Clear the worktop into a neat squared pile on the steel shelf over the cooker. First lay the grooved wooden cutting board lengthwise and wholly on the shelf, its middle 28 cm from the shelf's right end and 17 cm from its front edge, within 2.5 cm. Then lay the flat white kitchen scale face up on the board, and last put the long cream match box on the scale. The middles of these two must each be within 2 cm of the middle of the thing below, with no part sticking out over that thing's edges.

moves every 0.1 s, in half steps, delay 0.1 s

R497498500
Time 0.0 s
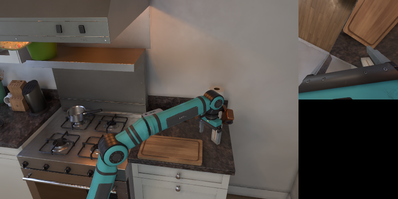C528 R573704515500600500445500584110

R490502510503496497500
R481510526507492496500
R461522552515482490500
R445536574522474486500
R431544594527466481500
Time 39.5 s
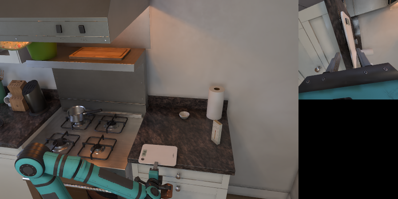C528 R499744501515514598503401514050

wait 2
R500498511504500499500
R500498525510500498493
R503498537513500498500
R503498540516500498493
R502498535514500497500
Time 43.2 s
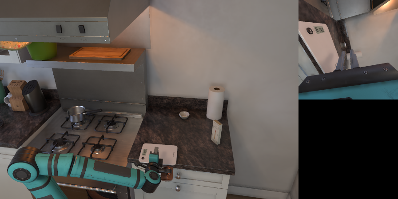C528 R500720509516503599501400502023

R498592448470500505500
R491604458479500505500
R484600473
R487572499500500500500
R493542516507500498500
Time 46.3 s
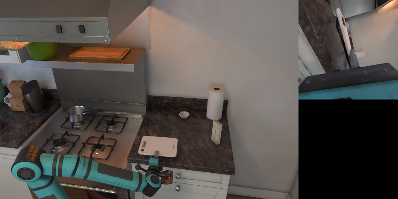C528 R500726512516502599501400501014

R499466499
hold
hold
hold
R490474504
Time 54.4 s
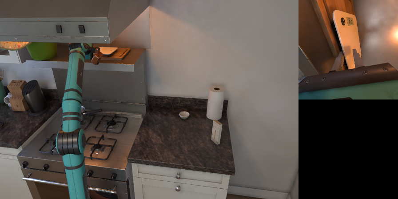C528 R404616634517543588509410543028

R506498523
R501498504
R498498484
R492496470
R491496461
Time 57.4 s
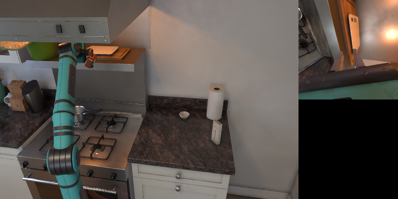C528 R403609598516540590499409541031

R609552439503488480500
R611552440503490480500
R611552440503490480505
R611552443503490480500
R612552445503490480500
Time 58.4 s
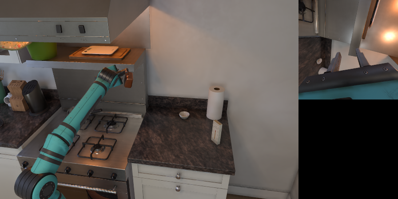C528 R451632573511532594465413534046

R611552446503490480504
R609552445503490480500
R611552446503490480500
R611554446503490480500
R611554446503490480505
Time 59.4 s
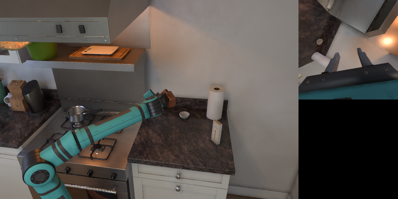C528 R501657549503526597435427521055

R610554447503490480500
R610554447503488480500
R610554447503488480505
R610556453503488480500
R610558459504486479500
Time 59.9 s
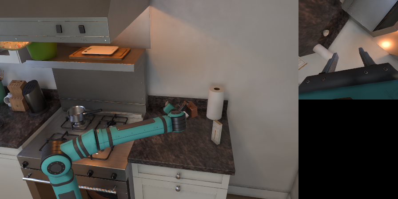C528 R526669538498524597424437514065

R611562466502486477500
R613566473504484476500
R610568481502482475500
R609572491504480473500
R608572501505480472500
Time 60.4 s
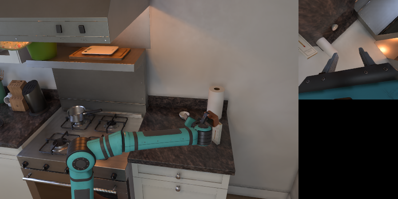C528 R551683530491522597413451503065

R606574508505478472500
R602576515504478470500
R601578522505476469500
R599578527505476469500
R599580530505476469500
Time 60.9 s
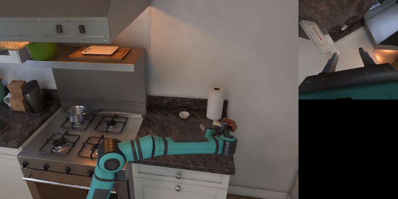C528 R575700532480523595405472486065

R599580530505476469500
R594580530505476469500
R574580536505480474500
R547576540504486482500
R516562541501492490500
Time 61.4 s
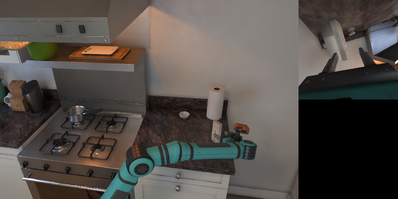C528 R597719539468525591405495468065

R498544537
R492526523
hold
hold
hold
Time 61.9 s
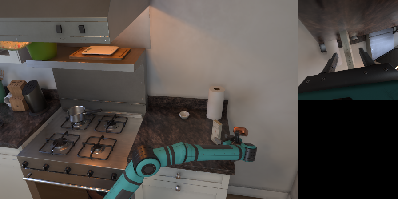C528 R599729546466526590406500465065

hold
hold
R497498503
R496498504
R494498506
R496496504
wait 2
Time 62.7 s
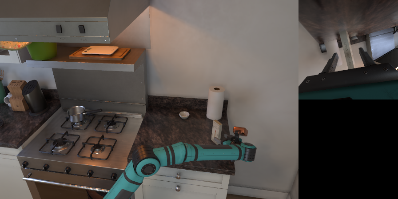C528 R599729546466526590406500465065

hold
R490496519
R484496537500500500493
R478498554
R478498557500500500487
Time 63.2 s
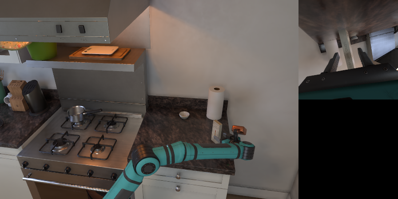C528 R597729550466526590406500465058

R480498553
R481496546
R486496528
hold
hold
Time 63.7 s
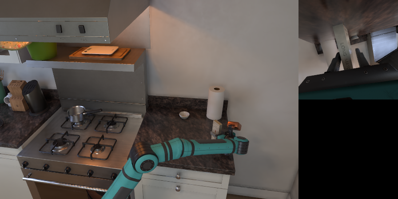C528 R594729560466526590406500465045

R497498500500500500472
hold
hold
hold
hold
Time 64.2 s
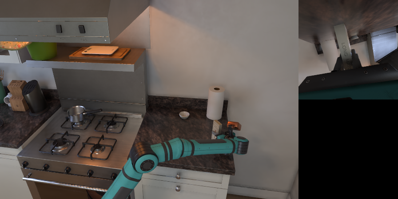C528 R594729560466526590406499465020

R496498501501500499495
hold
hold
hold
R499480501
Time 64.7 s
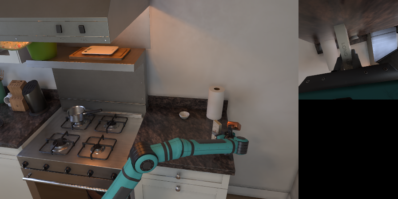C528 R594729560466526590406500465020

R499460501500500500500
R497430500
R497412500
R497402500
R497406500
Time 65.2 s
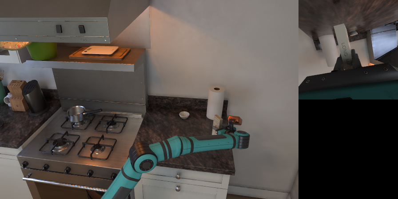C528 R594717560466526590406500465020

R496422501
R496442501
R496468501
R497484500
hold
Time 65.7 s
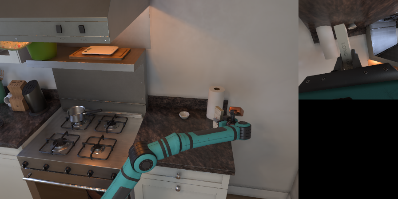C528 R594704560466526590406500465020

hold
hold
R480484506500502500500
R462466510500504500500
R435442515500508500500
R418424518499510499500
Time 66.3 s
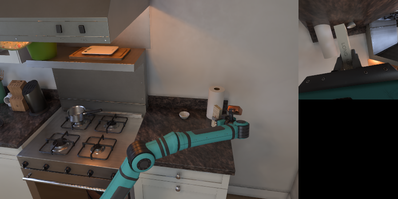C528 R590701561467525591406500466020

R406416520499512499500
R400412523499512499500
R399412524500512500500
R400410526500512500500
R400410523500512500500
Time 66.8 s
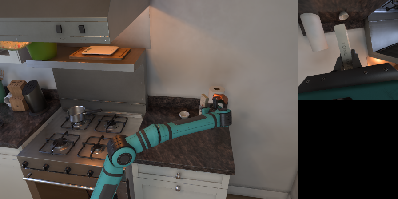C528 R570683566475526593403500474020

R400410523500512500500
R398412521500512500500
R397412523500512500500
R397414523501512499500
R396414521501512499500
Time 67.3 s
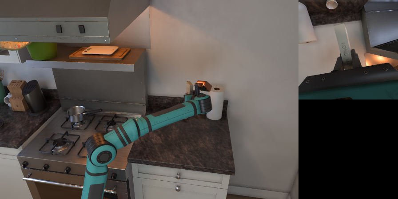C528 R548664571484526595401499483020

R394420520500512500500
R390422522500510500500
R390424522500510500500
R387426522500510500500
R386428520500510500500
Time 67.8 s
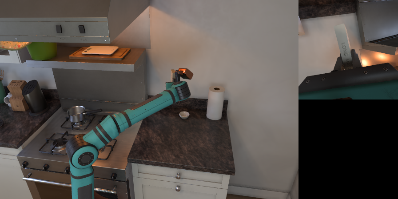C528 R525647576492526596400500492020

R383430520500510500500
R383434520501508499500
R383438520501508499500
R381440519500508500500
R380440517500508500500
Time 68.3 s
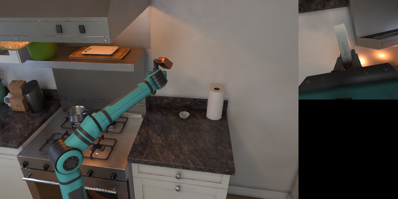C528 R499633581499526597400500499020

R379440519500508500500
R379442519500508500500
R379442519500508500500
R379442519500508500500
R379440519500506500500
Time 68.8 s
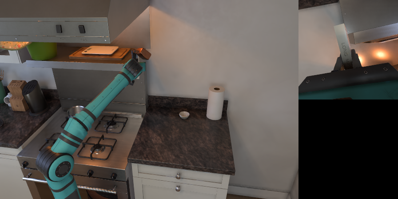C528 R473620585505527596400500506020

R380440517501506499500
R381442519503506500500
R379442519501508501500
R379442522501508501500
R379444525500506500500
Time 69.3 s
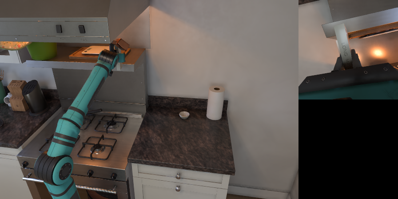C528 R447608590511526596401500512020

R383448537500506500500
R389452551500506500500
R398458571500506500500
R408466586503506500500
R422476603503504500500
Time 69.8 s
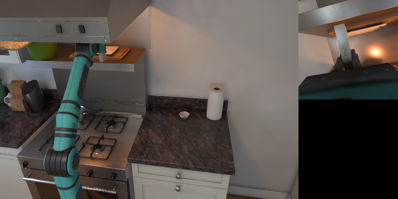C528 R422597601517527595402500517020

R437486614503504500500
R450492621500504500500
R458496624
R465496622500504500500
R472498618
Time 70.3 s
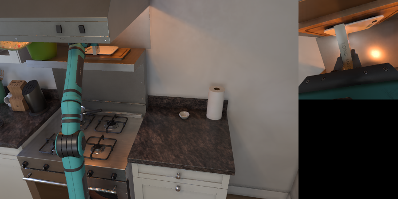C528 R409595627520527594402500521020

R483500606503502500500
R494504595
R507502579
R512504571
R512504559
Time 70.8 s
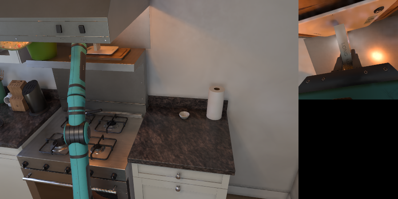C528 R407596650521527594402500522020

R511504549
R506500528
hold
hold
hold
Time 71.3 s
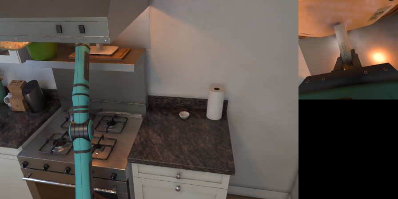C528 R409597659521526594402500522020

hold
hold
hold
R500496494
R500496492
hold
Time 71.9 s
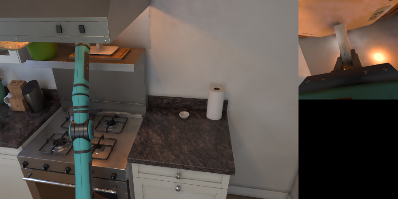C528 R409597659521526594402500522020

hold
R500498494
hold
hold
R500502497
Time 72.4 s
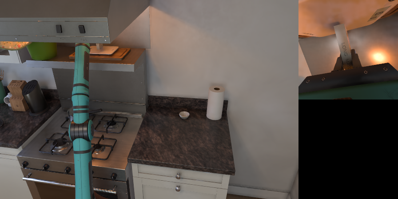C528 R409597658521526594402500522020

R500508500
R500512500
R500512497
R500508497
hold
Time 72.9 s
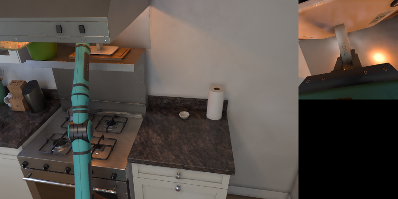C528 R409600659521526594402500522020

hold
hold
R500498497
hold
hold
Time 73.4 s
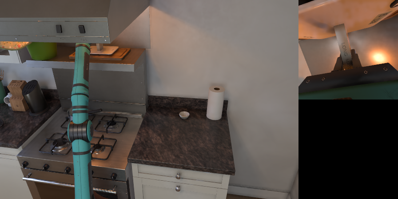C528 R409600659521526594402500522020

hold
R499496496
hold
hold
hold
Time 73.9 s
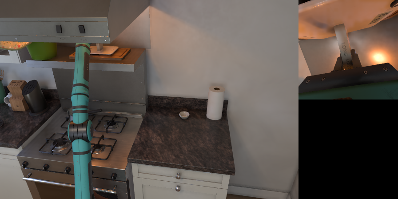C528 R409600659521526594402500522020

R500496494500500500540
R500496494500500500540
R500496494500500500540
R499498496500500500523
hold
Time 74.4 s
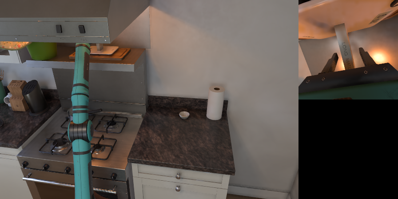C528 R410599659521526594402500522071

hold
R497496492
R495498476
R491498455
R486494431
R482492413
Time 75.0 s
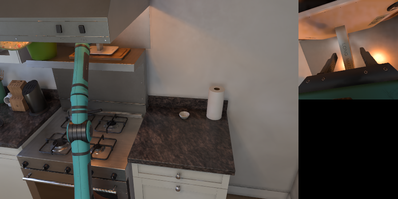C528 R409600656521527594402500522071

R480496403
R483500394
R487504384
R490508379500500500500
R490512376
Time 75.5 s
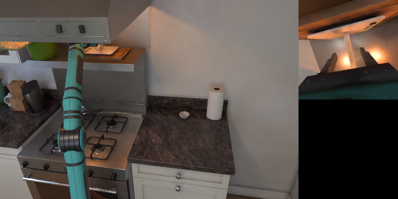C528 R405600635521526594402500522071

R490512376
R490512381
R493512393
R493508415
R495506439
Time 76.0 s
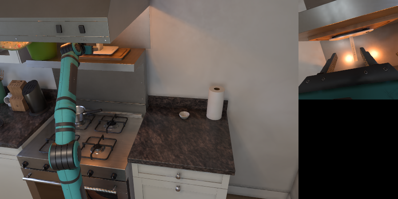C528 R404603609521525594402500522071

R497502466
hold
hold
hold
hold
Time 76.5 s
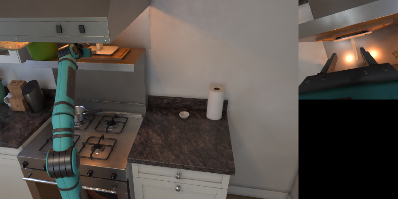C528 R403604602521526594402500522071

hold
hold
hold
hold
hold
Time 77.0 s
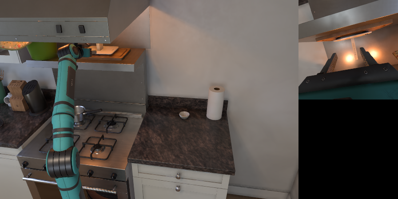C528 R403604602521526594402500522071

hold
hold
hold
hold
hold
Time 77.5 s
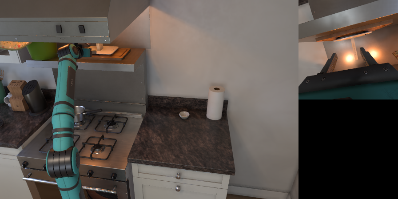C528 R403604602521526594402500522071

done
